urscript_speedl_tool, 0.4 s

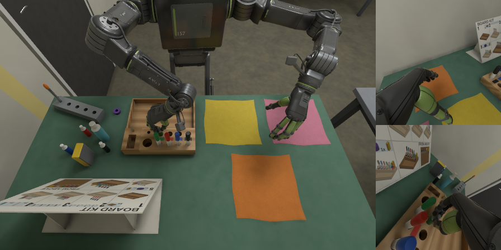R -134 661 379, -6 100 2, -100 -6 -4, 5, tips 15 36 124, 24 54 125, 6 57 125, -10 43 56, -22 42 51. L 278 557 346, -46 89 3, 8 0 100, 96, tips 15 12 123, 21 -106 124, 4 -106 125, -13 -107 122, -28 -104 102. Base. Camera 760, -2 86 51, 100 2 0

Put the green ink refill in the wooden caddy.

speedl(in_tool([0.000, -0.002, 0.022, 0.00, 0.00, 0.00]), a=5) # right
rq_move(255) # right
set_thumb([0.000, 0.000, 0.000]) # right
set_index([0.000, 0.000, 0.000]) # right
set_middle([0.000, 0.000, 0.000]) # right
set_ring([0.000, 0.000, 0.000]) # right
set_little([0.000, 0.000, 0.000]) # right
speedl(in_tool([0.000, 0.000, 0.000, 0.00, 0.00, 0.00]), a=5) # left
rq_move(0) # left
set_thumb([0.000, 0.000, 0.000]) # left
set_index([0.000, 0.000, 0.000]) # left
set_middle([0.000, 0.000, 0.000]) # left
set_ring([0.000, 0.000, 0.000]) # left
set_little([0.000, 0.000, 0.000]) # left
set_base([0.000, 0.000, 0.000])
